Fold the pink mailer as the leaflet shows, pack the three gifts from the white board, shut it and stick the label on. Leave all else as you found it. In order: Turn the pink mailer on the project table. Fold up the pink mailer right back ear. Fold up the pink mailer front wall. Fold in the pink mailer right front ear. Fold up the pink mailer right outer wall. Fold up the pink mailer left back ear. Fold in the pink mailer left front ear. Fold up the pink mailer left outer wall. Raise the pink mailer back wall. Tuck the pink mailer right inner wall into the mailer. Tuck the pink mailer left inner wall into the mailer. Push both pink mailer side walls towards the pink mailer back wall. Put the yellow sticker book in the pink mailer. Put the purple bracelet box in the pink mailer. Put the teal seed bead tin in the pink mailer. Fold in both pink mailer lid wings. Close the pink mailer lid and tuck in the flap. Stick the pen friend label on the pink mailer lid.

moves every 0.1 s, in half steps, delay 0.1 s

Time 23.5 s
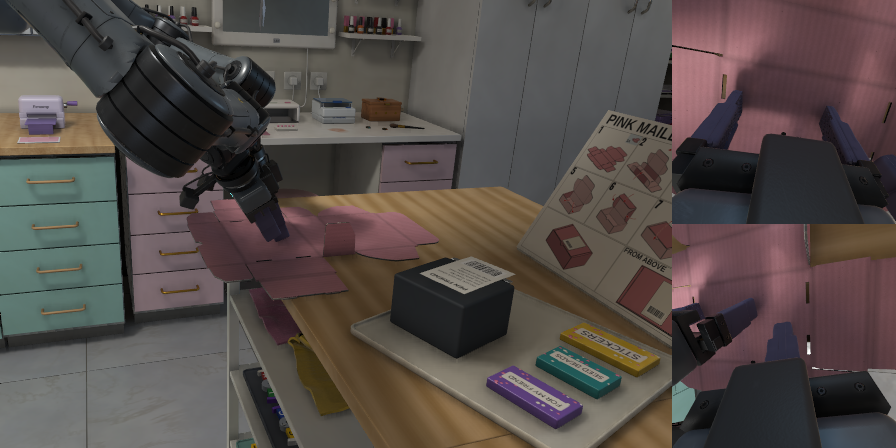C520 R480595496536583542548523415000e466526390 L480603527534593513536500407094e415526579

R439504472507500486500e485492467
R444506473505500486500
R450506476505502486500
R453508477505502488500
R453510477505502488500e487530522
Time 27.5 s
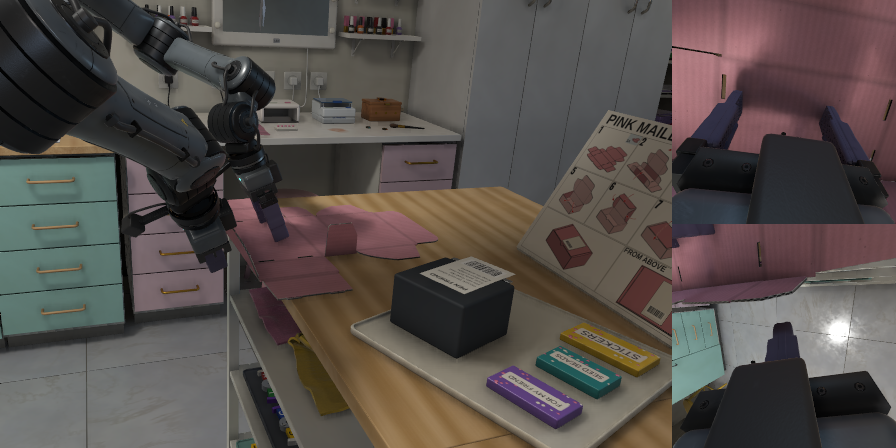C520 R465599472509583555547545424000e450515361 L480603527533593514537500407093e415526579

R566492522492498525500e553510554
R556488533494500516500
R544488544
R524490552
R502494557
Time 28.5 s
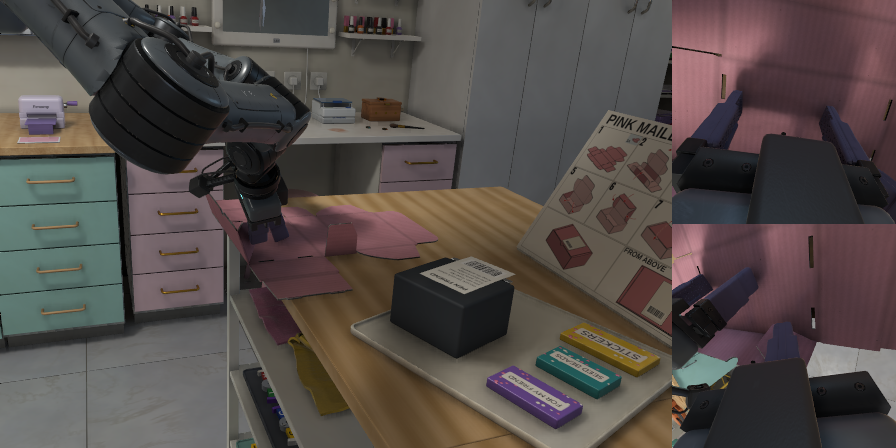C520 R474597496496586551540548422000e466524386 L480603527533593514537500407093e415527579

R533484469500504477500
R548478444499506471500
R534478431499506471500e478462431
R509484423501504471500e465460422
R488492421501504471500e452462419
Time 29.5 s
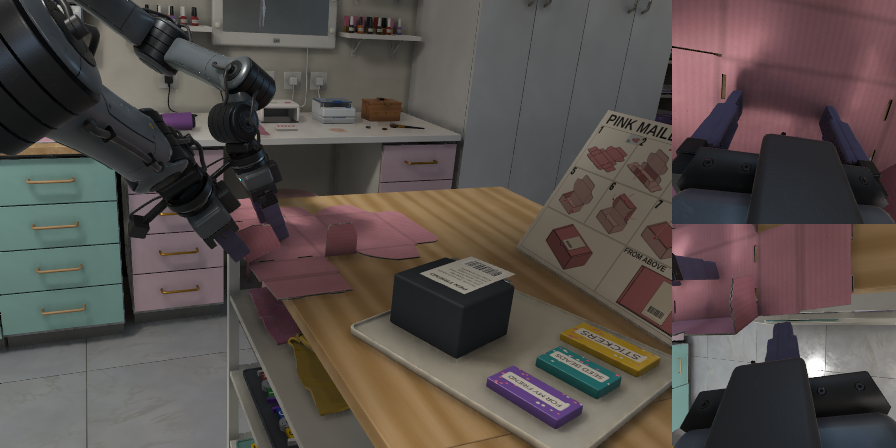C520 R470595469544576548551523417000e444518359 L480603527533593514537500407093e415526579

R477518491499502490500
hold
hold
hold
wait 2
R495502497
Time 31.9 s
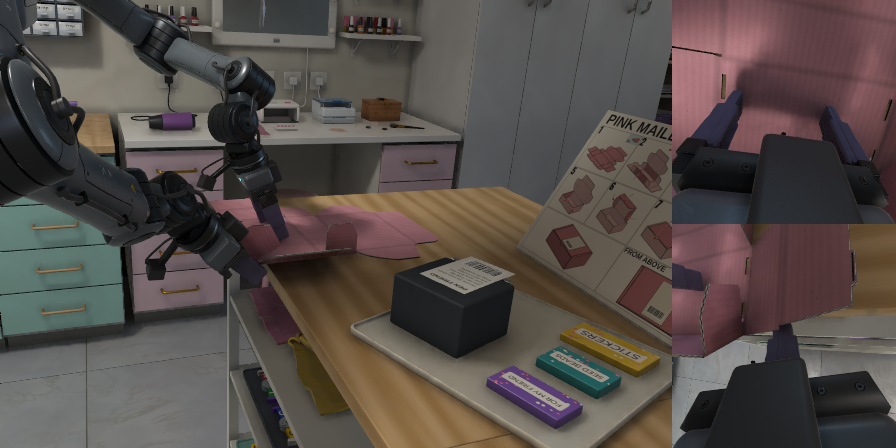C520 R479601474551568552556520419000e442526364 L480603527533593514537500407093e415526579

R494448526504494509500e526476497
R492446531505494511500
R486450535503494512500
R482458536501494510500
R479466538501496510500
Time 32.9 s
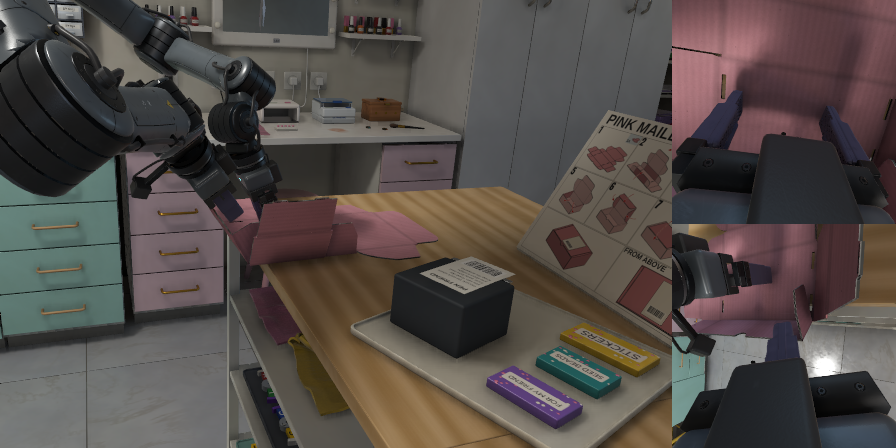C520 R465583487533577554555531422000e450525368 L480603527533593514537500407093e415526579

R497480505482506511540 L485506498497500503460
R504484524483506506540 L479470506497500503460
R515486544484508502540e567520629 L484442527497500505460e504468530
R528492553484506502540e574492634 L500438556496500507500e508440547
R538500550484506502540e570470618 L504456573497500511500e504428557
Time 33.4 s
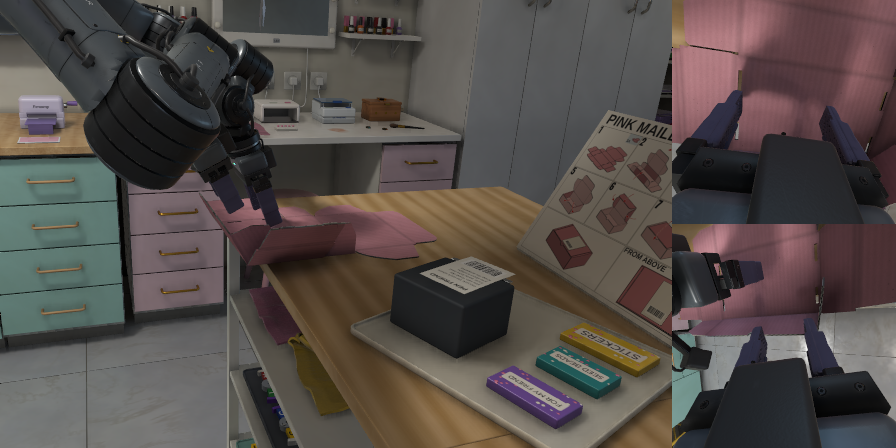C520 R465578493531586541548523415053e464529390 L477595530531594512537500407090e415524582

R534512545484506502533e557460601 L502474578495500512460e499426558
R533520539484506502500e547454585 L502490580495500512460e486446549
R536524536484506502500e538452575 L507500583495500512460e478472537
R541526531486506502500e525462566 L510512580495498512460e480486526
R540530527486506502500e511482557 L514522577495498512460
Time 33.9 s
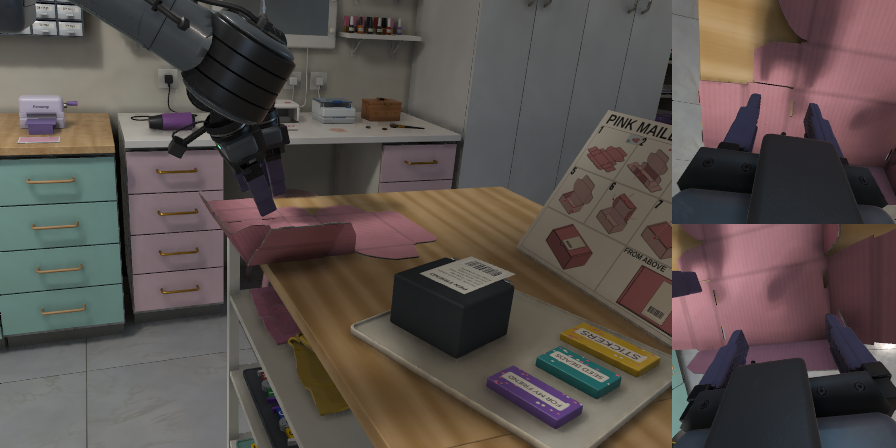C520 R476583505532591526543510410093e479518417 L478591553520598507537499407047e413508596

R538532525486506502500 L517534572495500512460
R538532525486506502500 L521544567497500511500
R530546519490504501500 L519540549498500509500
R514570507494502500500 L509520520
R499576498
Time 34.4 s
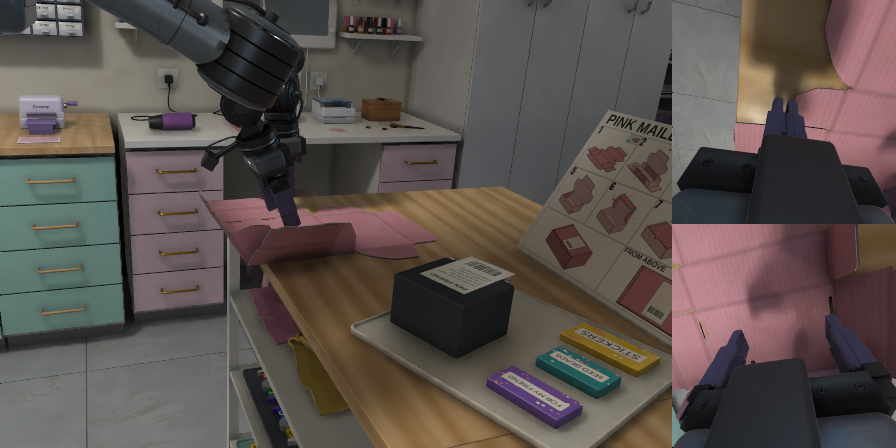C520 R486594511532594513538500408093e479517431 L483600570510599504538499407000e412508596

R495552497
R495528497 L500500500500498500500
R497520497
R495522497 L500500500
hold
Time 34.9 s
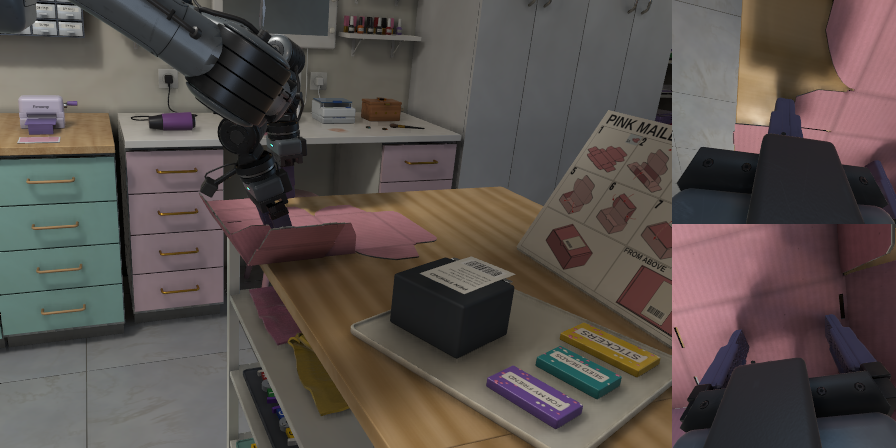C520 R485603511532594513538500408093e477522430 L483600569510599504539499408000e413508596

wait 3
L496500501
hold
L496500501
hold
hold
L492522502498500509500
L490540501495498514500
L498528486494498510500
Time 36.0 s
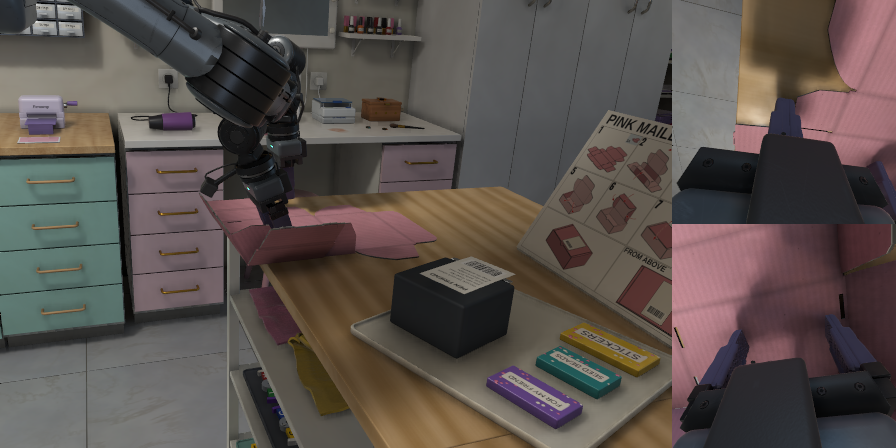C520 R485603511532594513538500408093e477522430 L482602570508600503538500408000e413509595

L508508473497500503500
L509502471488500495500
R495522497 L505496478477500490500
L500492485471502483500
L502488485466502480500
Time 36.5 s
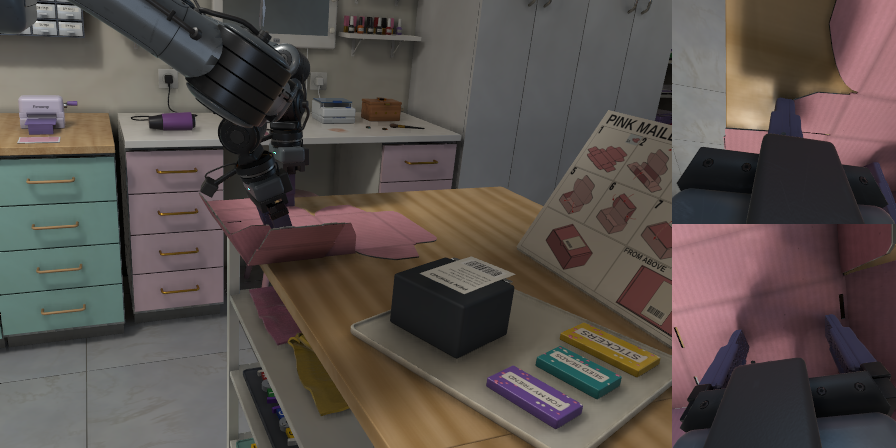C520 R485603511532594513538500408093e477522430 L483605568506600494539492408000e413511594

L502488485466504480500
L502488485466504480500
L502488483466504480500e455506526
L503486481466504482500
L505486478468504481500
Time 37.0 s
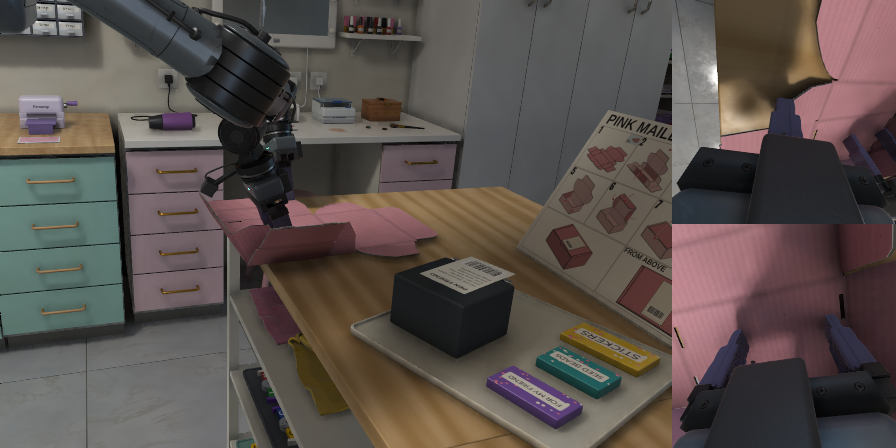C520 R485603511532594513538500408093e477522430 L483602567523591465533459415000e399513603

L506486476472504480500
L511482464489504480500
L518478448506502482500
L526482425520498489500
L532496407528496495500
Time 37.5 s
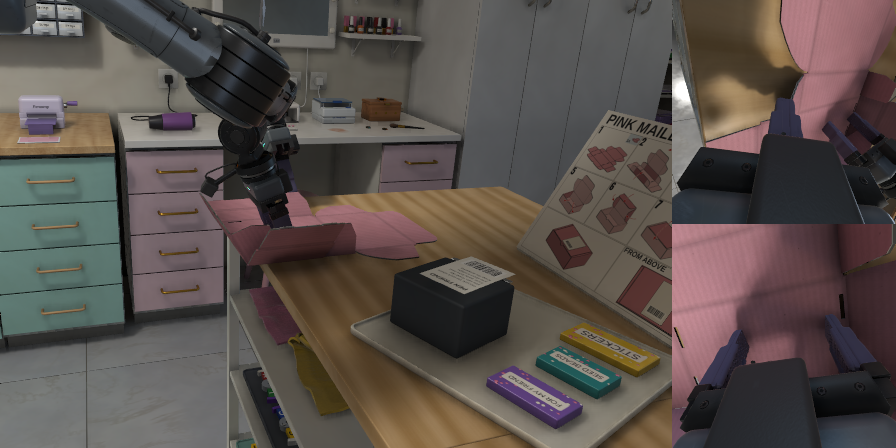C520 R485603511532594513538500407093e477522430 L485596563536581453523444421000e391515606

R500500494500500500500 L500500506500498500510
L496488517502498499505
hold
hold
L500500500
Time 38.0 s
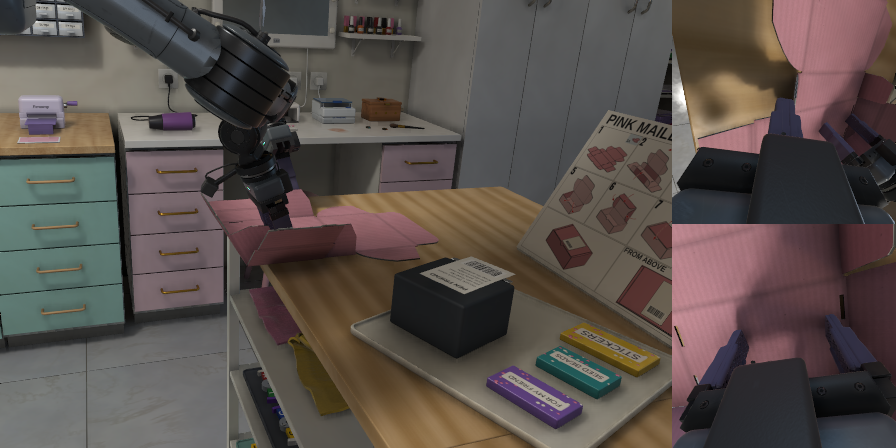C520 R485603510532594513538500407093e477522429 L486595562537581455523445420000e391515607

hold
hold
hold
hold
hold
R496512499 L494500518502502508500
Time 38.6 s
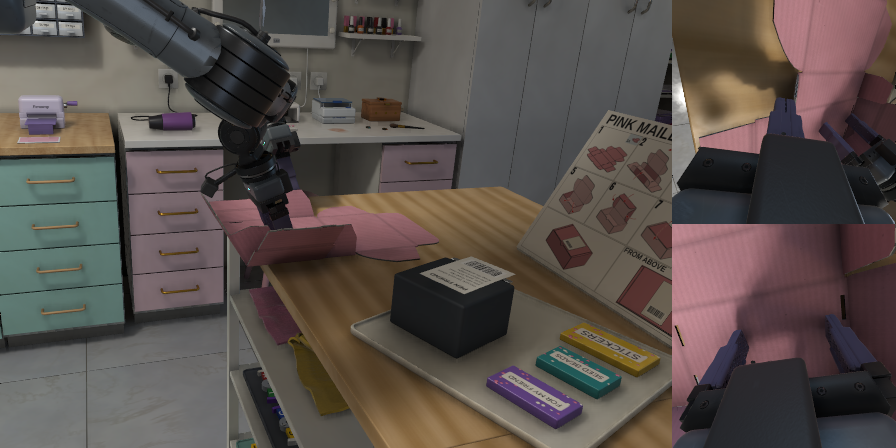C520 R485603510532594513538500407093e477522429 L486595562537581455523445420000e391515607

R494520500 L490504534505502513500
R493522498 L492528531509500518500
L488552518511500520500
L500536492504500509500
L508510473494500500500
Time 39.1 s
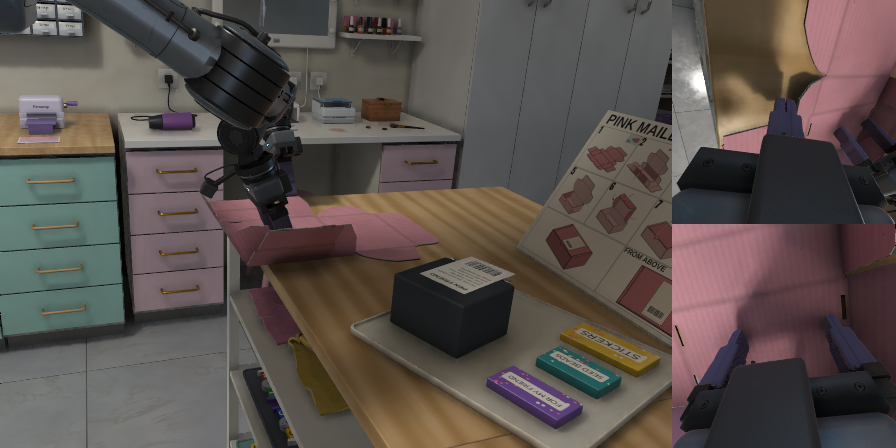C520 R485603510532594513538500407093e477522429 L484600567526587459529452417000e397514604

L508492473485502489500
L507480478483502484500
L508474473494500483500
L514470459508500483500
L519476447518498489500
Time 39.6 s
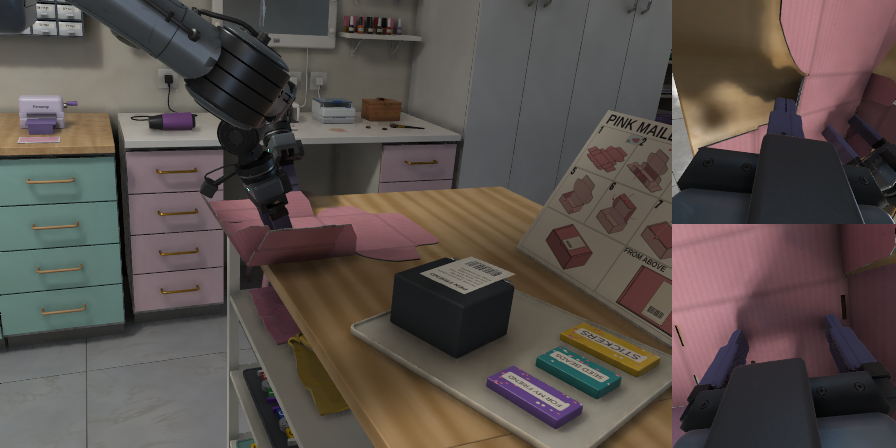C520 R485603510532594513538500407093e477522429 L487598560534581452523443421000e394517604

L521486439524496498500e535498483
L522504434524494504500e556500467
L522520434523494509500
L517532446523494510500
L507532463523494510500
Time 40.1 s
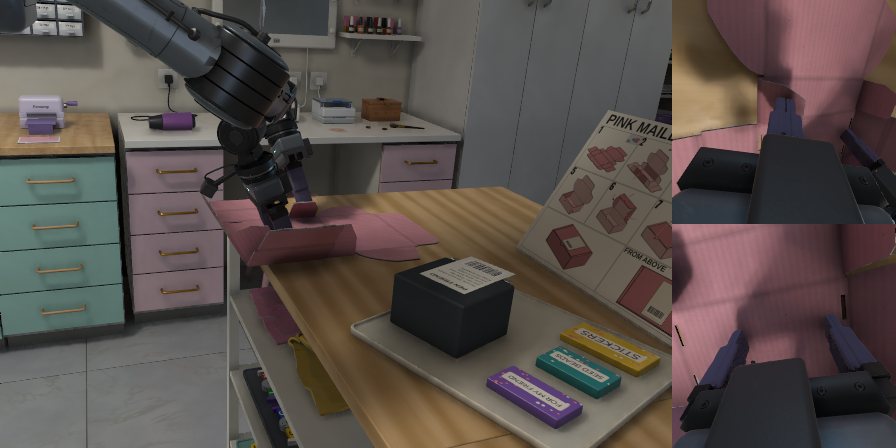C520 R485603510532594513538500407093e476522429 L495598542535589473526462411000e408518594

L468504481514496505500
L432474493503500497500
L415462506498502494500
L419456505494502493500e434484556
L419458505494502493500
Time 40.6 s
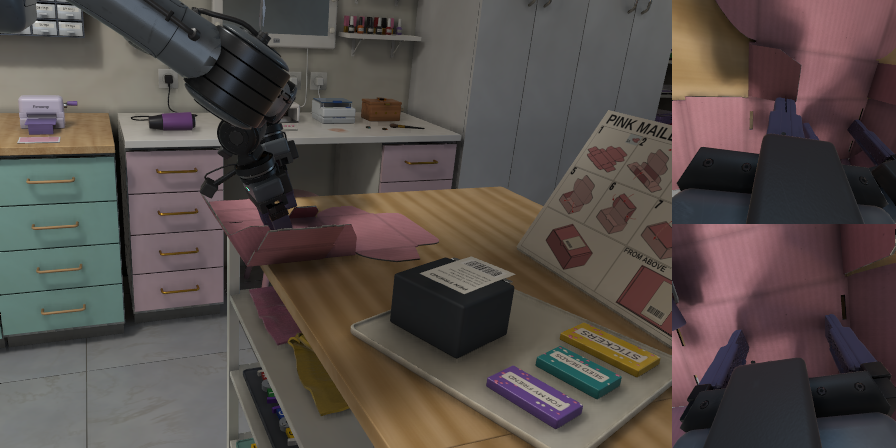C520 R485603510532594513538500407093e477522429 L484595538536591481528470409000e402518598

L417460505495502495500
L414464504495502495500
L415468506497504495500
L412474504496504493500
L411484500494502493500
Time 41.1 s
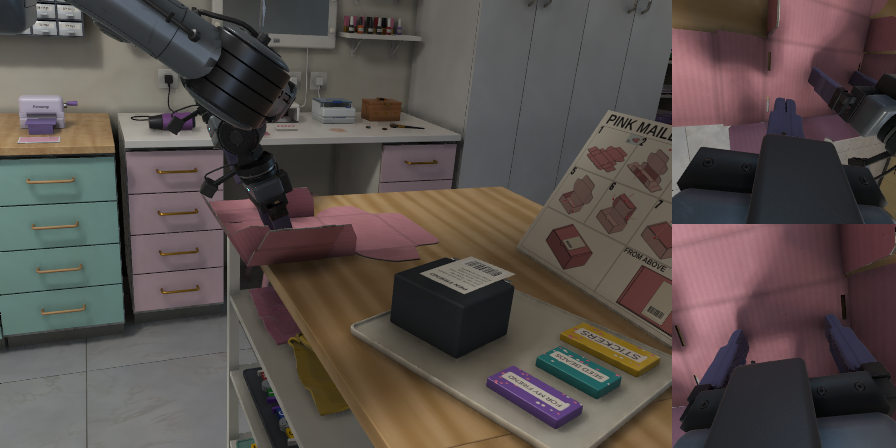C520 R485603510532594513538500407093e477522429 L461584540541588476524464410000e382513611

L409498499495502495500e415472524
L410512496497502495500
L420534496496502493500
L434554492494502493500
L461572494497502495500
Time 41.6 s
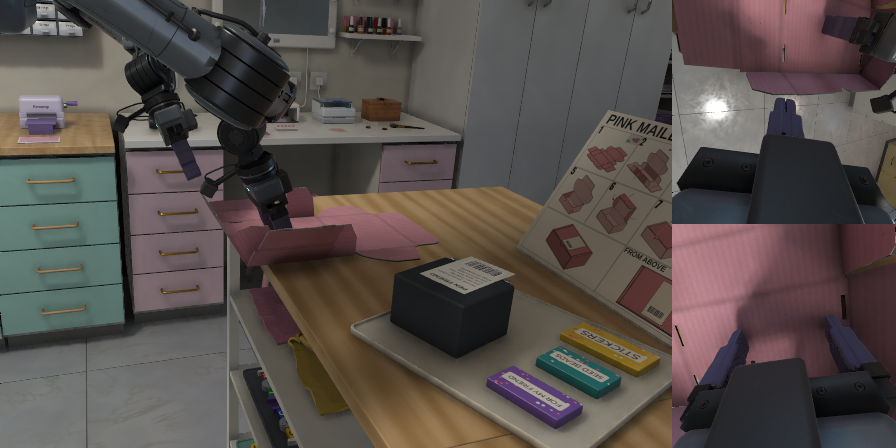C520 R485603510532594513538500407093e477522429 L438585539546584472520459411000e358507616

L491578498497502495500
L525550510491502504500
L550514526488502518500
L567494534488502524500
L568490530488500524500e574500497
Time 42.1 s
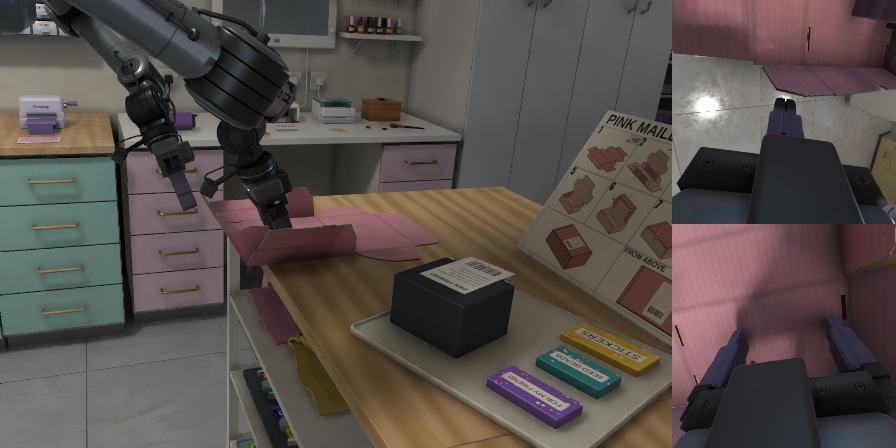C520 R485603510532594513538500407093e477522429 L439599540543583465519453414000e358512614

L566488514494500516500
L564486500
L554488478
L543492460500498500500
L528500447
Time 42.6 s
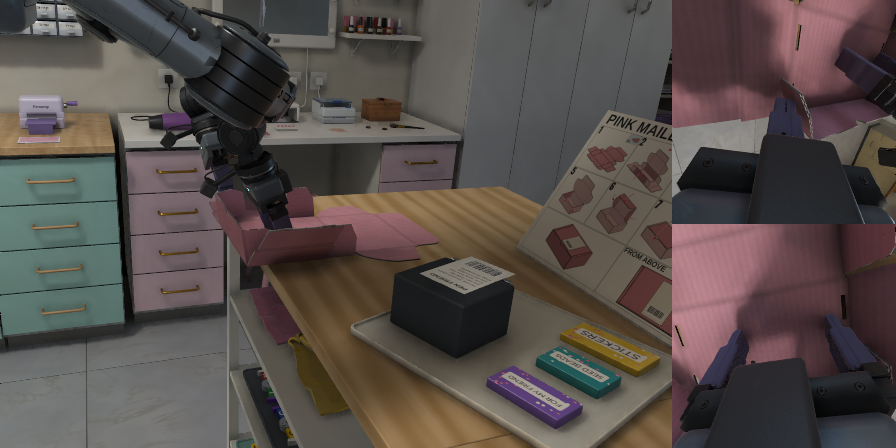C520 R485603510532594513538500407093e476522429 L457596542533586460525451416000e376515611

L514504441
L493508442
L480508454501500498500
L488496501508498492500e489494507
L503482551516496483500e475476523
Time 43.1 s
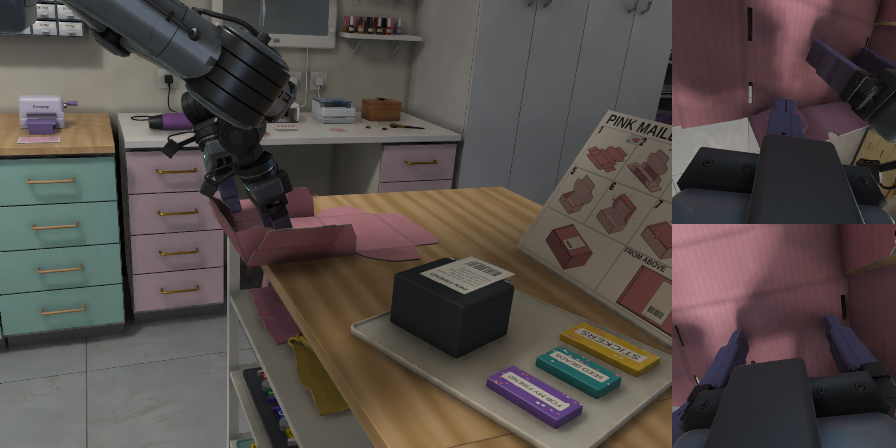C520 R485603510532594513538500407093e476522429 L460597528534586461525452416000e383521606

L497476575520494480500e452470531
L475480572520494480500e436468531
L454486561522496480500
L436490550522496480500
L424498526519494479500
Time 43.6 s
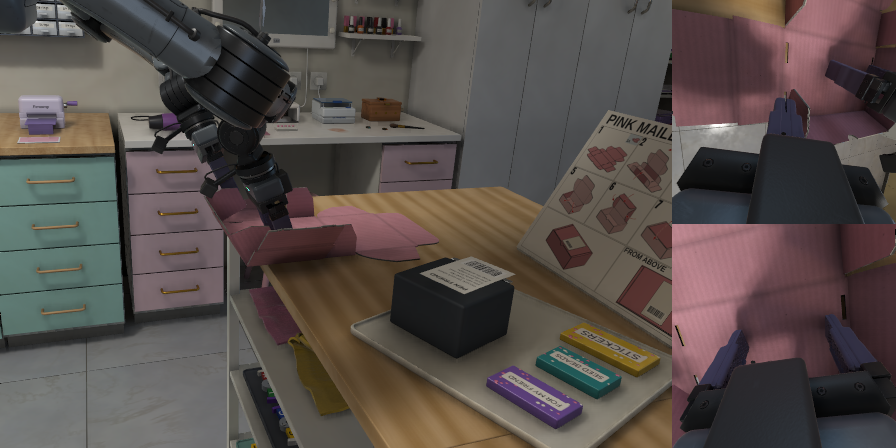C520 R485603510532594513538500407093e476522429 L454592545552583480521465409000e364511614

L423508505519494479500
L437522487520494480500e434538478
L451534480518494483500e448570458
L464530482513496486500e465560461
L482516494507498494500e484530479
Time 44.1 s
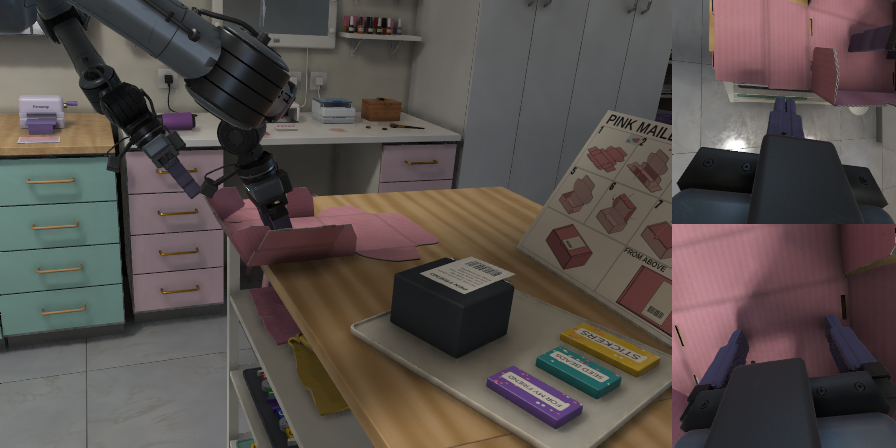C520 R485603510532594513538500407093e477522429 L438595545565576495520477405000e349518610

Le498510492
hold
hold
L503516503503500495500
L513542509507498488500
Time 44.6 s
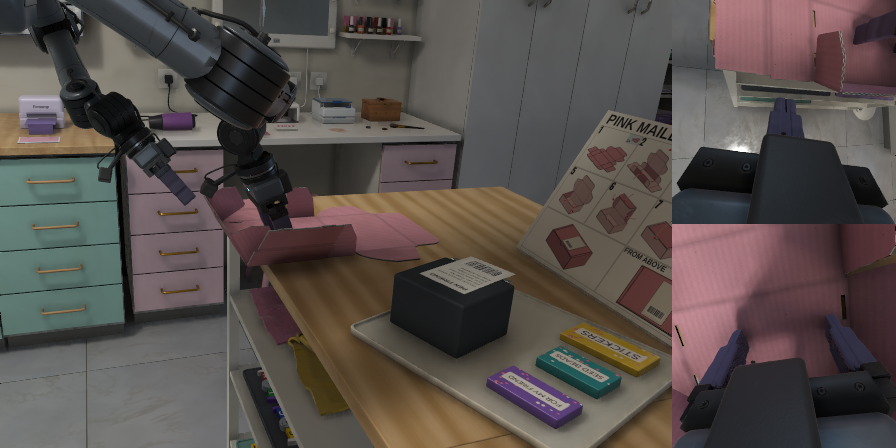C520 R485603510532594513538500407093e477522429 L436597544567574498520479404000e347522608

L518560512509498485500
L518562514509498485500
L527546516507498488500
L540520519
L535494516
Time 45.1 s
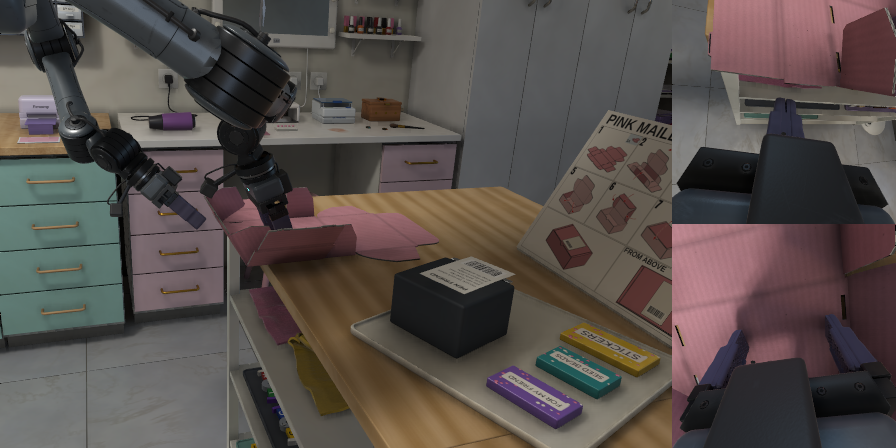C520 R485603510532594513538500407093e477522429 L442611547576565504519484403000e349532600

L514472507e512486513
L500462494497502505500
L501460489492506508500
L506456484489508507500
L512454482490508503500
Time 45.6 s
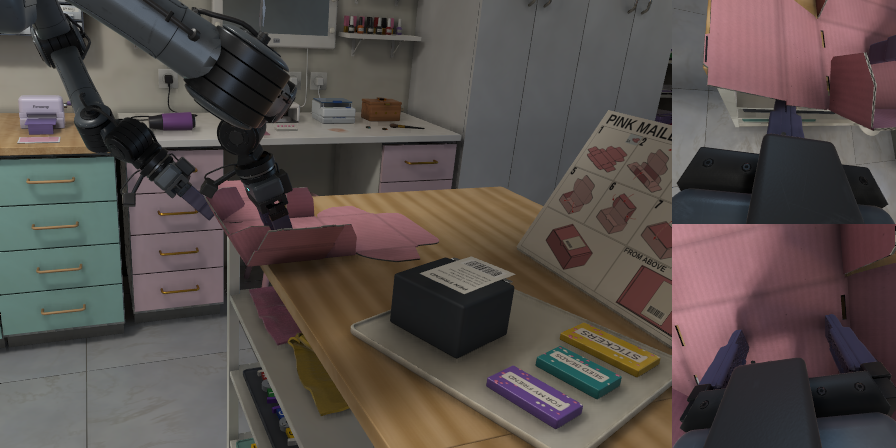C520 R485603510532594513538500407093e476522429 L447603547574568500517481403000e352526605

R493522498 L515450480490508501500
L516444473488506503500
L517446469489506505500
L515452463491506506500
L515462461492504508500
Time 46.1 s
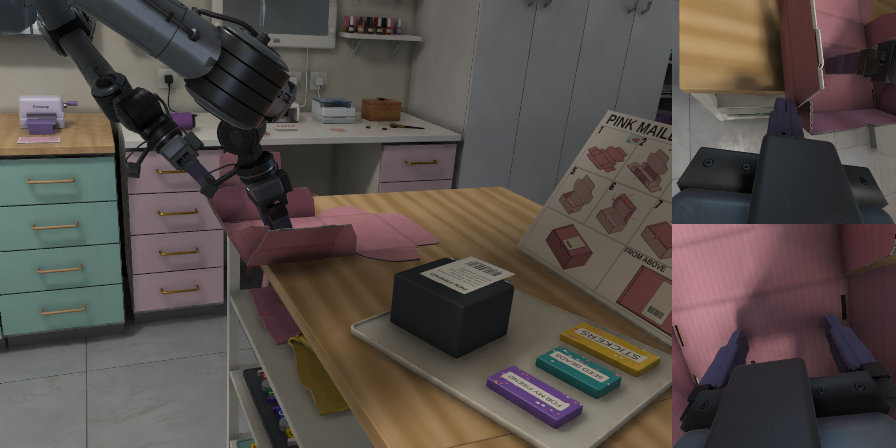C520 R485603510533594513537500407093e476522429 L451591541571570490513473404000e354522608

L514472457494502508500
L488482455494502510500e528508495
L455488452495500514520e512504497
L449492462496498517500e516502498
L470488481499496519500e537502499
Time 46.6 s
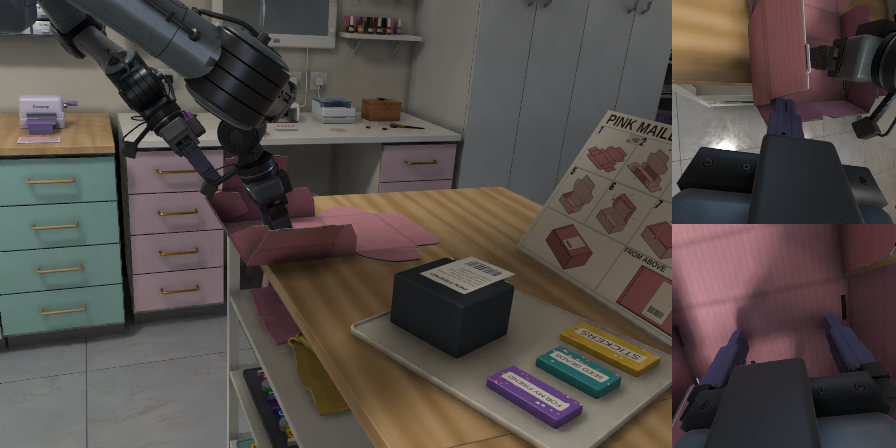C520 R485603510532594513537500407093e476522429 L450583529564575485514469406000e361523608

L489484497503496518500e556504494
L506478507508508514540e572500492
L528470513513530511540
L545468521518544512540
L551474528520550513540
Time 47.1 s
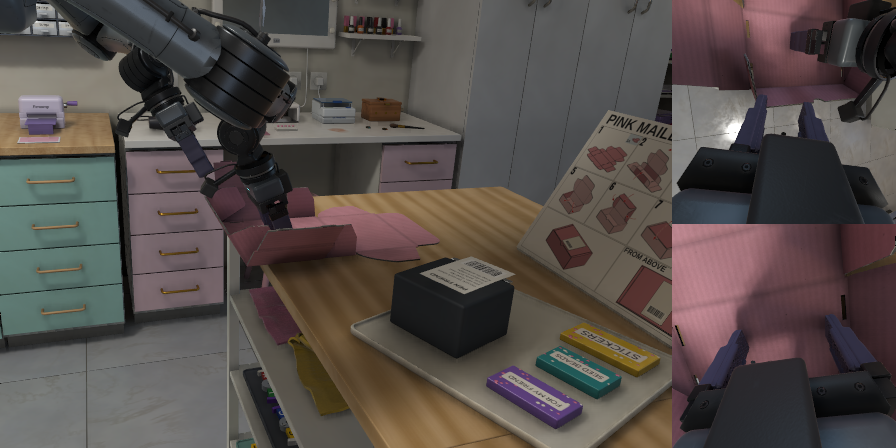C520 R485603510532594513537500407093e476522429 L451576528551584483505477403054e380521607

L556482531521552511533
L556490531521552511500e567460497
L557498531519552511500e572440500
L558502533519552511500e569436497
L557506535519550510500e565438489
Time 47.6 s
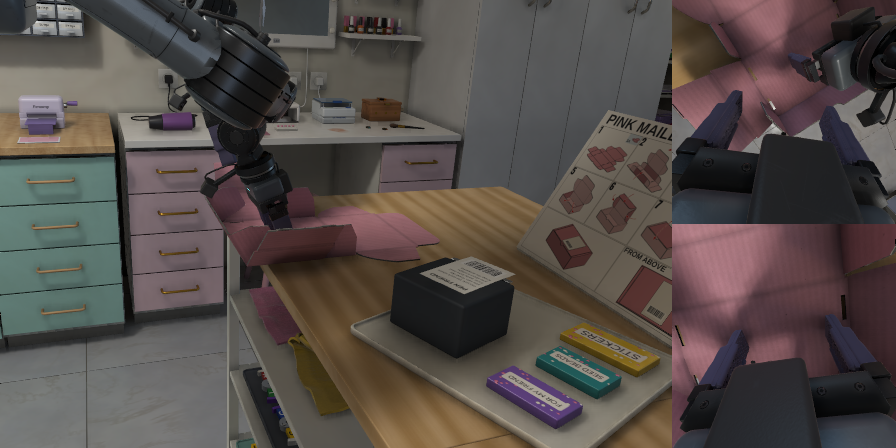C520 R485603510532594513537500407093e476522429 L465573536533592480463493407094e396511606

L554514534519550510500e565448479
L552520534519552510500e569450470
L551524530519552510500e568462460
L549530529521550509500e566476450
L543542522521550509500e564486442
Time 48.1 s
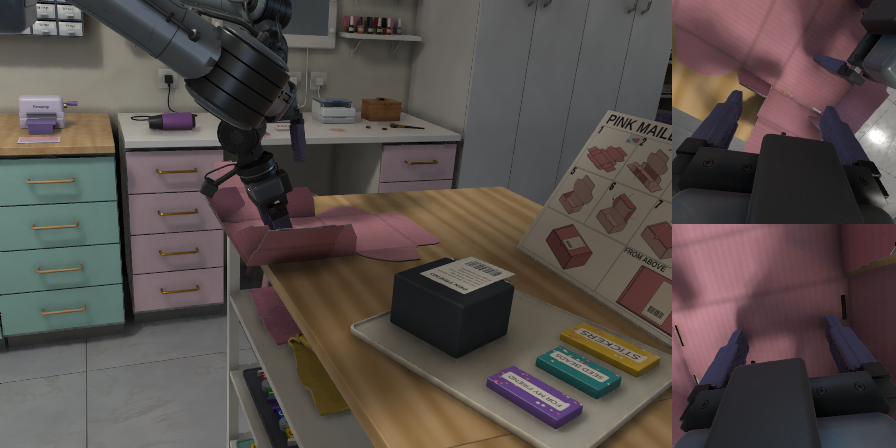C520 R485603510532594513537500407093e476522429 L481577545515598485423502436094e414497599

L531552517515542511500
L512560507505520511500
L500564500499504511500
L496566499497500511500
L493554498498498509500
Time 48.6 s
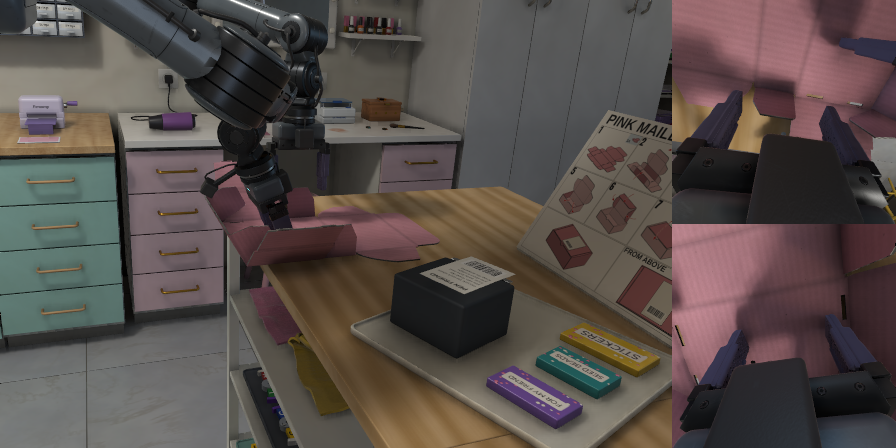C520 R485603510532594513537500407093e476522429 L489591548501600491408497461094e427498586

L486528495499498504500
L482506494499500502500
L483500496500500500500
L478496493501500498500
L471486491501500496500
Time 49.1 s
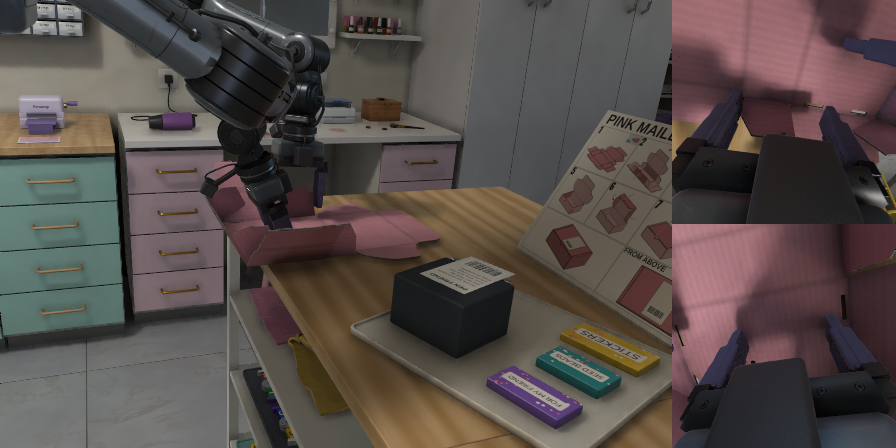C520 R485603510532594513538500407093e476522429 L487598547497599490408494460094e427502583

R495522497498500501500 L464476489500502500500
L457466484496504509500
L452462481492508517500e499468513
L444470482489510519500e503462512
L439478479488510518500e496468516
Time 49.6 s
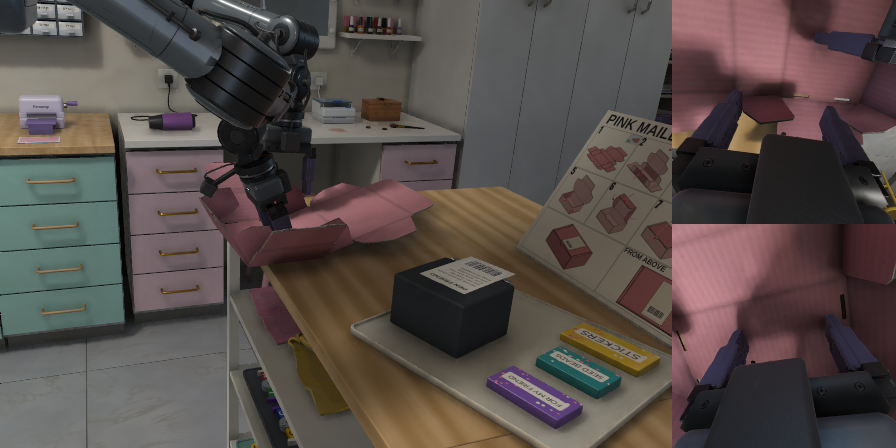C520 R485603511531594513539500408093e476522429 L479589544494599488407490464094e424495590

L436490477491508513500e492478517
L439504479493506506500e487486520
L443512480496504499500
L455518485498500494500
L473520491501498489500
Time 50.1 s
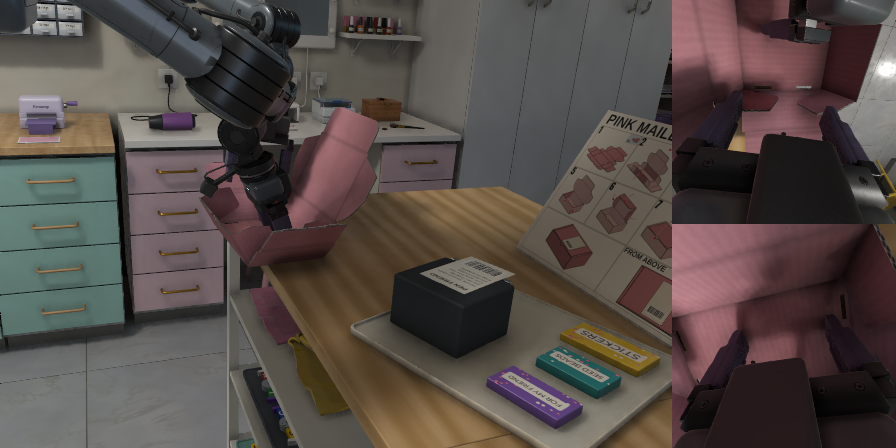C520 R485603511531594513539500408093e476522429 L467586540491598484405487470094e421491595

L493516498504496484500
L509514502503492487500
L513512503502490493486
L506514500499492498500
L499518496499494502473
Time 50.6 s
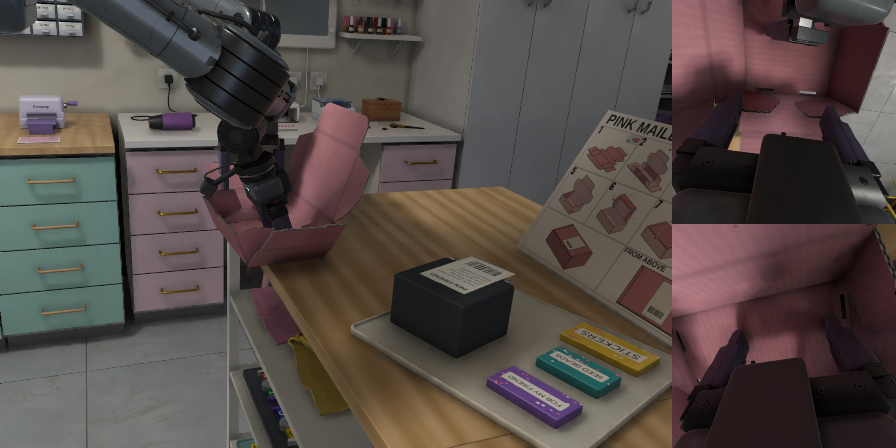C520 R485603511531594513539500408093e477522429 L468587540505599487406501465094e417493598

L493520498
L489522497499500504469
L489522499
L492520500499500504490
L494522500
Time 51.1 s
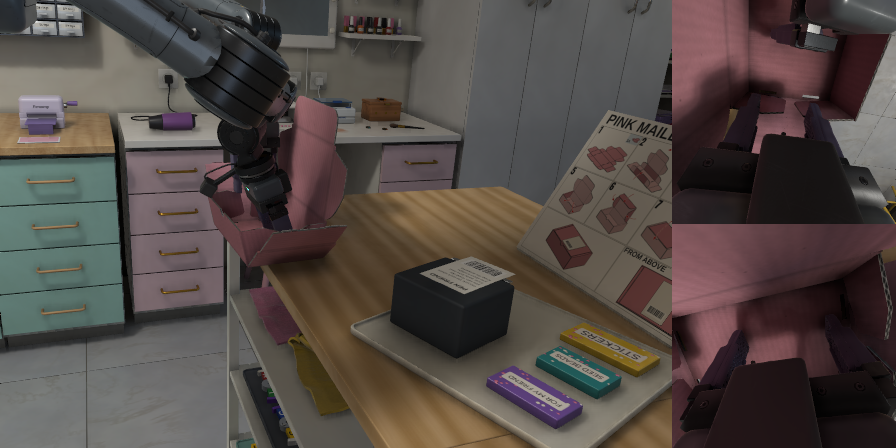C520 R485603511531594513539500408093e477522429 L469589539506599488407501463054e417494598

L494520500
hold
hold
L494522502501500496485
L496524501503502487500
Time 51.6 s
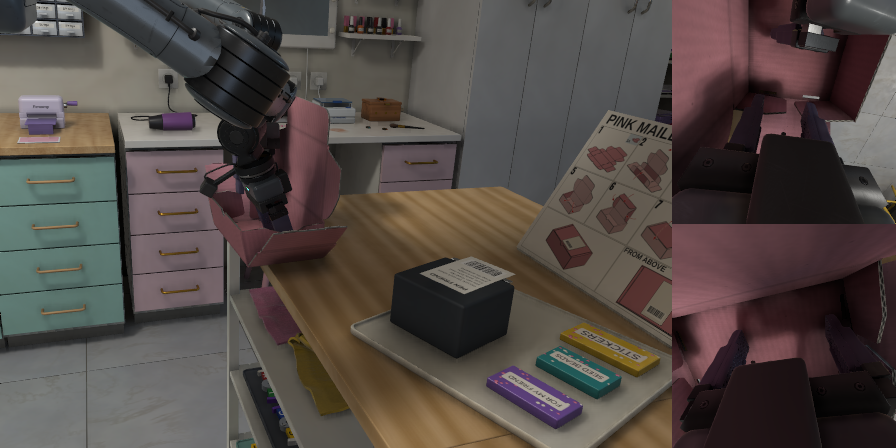C520 R485603511531594513539500408093e477522429 L469589539507599489407503463040e418494597

L487522499503502487500
L489522499505502486500
L492524500505502486500
L492524500503502489500
L492522500503502495500
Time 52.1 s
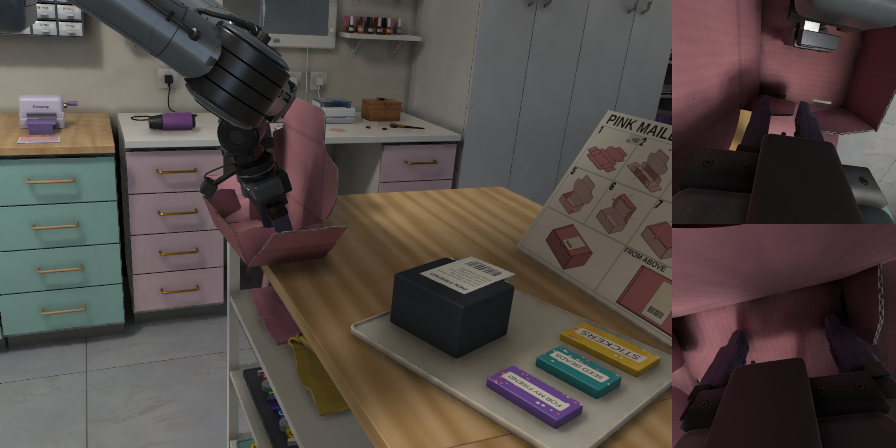C520 R485603511531594513539500408093e477522429 L470590540524597494408521466031e414496600

hold
hold
L494516500495494512511
L496512499490486517500
L496508499490482519500
